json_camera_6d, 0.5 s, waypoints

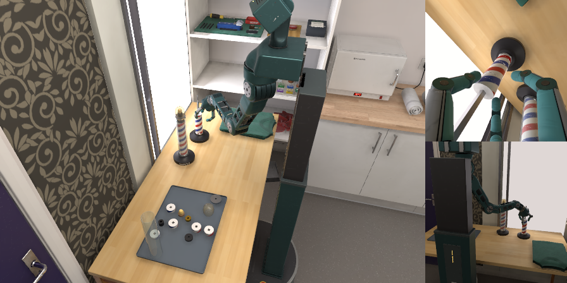R -64 -161 1902, -38 57 73, 1 79 -61, 64, tips 0 -40 152, 35 20 152, -35 20 152. Base. Camera 1271, -1 -77 -64
{"arm": {"position": [-0.064, -0.161, 1.902], "rotation": [0.926, 0.221, 0.307, 0.012, 0.795, -0.607], "gripper": 0.064, "thumb": [0.000, -0.040, 0.152], "index": [0.035, 0.020, 0.152], "middle": [-0.035, 0.020, 0.152]}, "base": [0.000, 0.000, 0.000]}

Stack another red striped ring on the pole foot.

{"arm": {"position": [-0.041, -0.075, 1.848], "rotation": [0.962, 0.101, 0.255, 0.081, 0.782, -0.617], "gripper": 0.064, "thumb": [0.000, -0.040, 0.152], "index": [0.035, 0.020, 0.153], "middle": [-0.034, 0.020, 0.152]}, "base": [0.000, 0.000, -0.001]}
